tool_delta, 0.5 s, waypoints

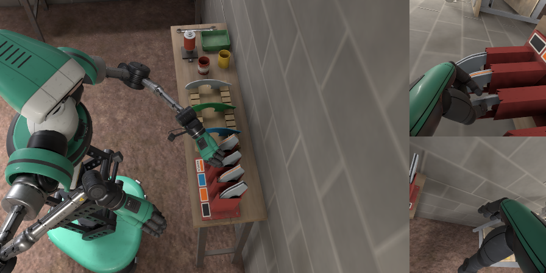R -133 1136 415, 0 100 0, 97 0 -26, 96, tips 15 -12 123, 21 106 124, 4 106 125, -13 107 122, -28 104 102. L 110 1394 738, 67 74 -6, -14 20 97, 5, tips 15 -32 124, 15 -61 126, 7 -43 71, -10 -40 62, -22 -39 56. Base. Camera 2384, 3 85 52, 100 -4 0

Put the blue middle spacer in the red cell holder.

R500500499500500499500 L501497473497511501501t500499500i500501500m499500503r500500504l501500503 B500500500
